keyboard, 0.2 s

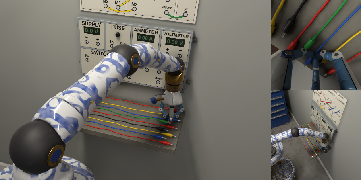R 183 638 931, 2 100 -4, 8 3 100, 2, tips 0 -14 131, 1 1 131, -10 6 130. Base. Camera 1456, 2 47 88, 100 -5 0

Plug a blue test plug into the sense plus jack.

> a8 r15 s4 q2 x2 thumb 0 -1 2 index 1 1 1 middle -1 1 2
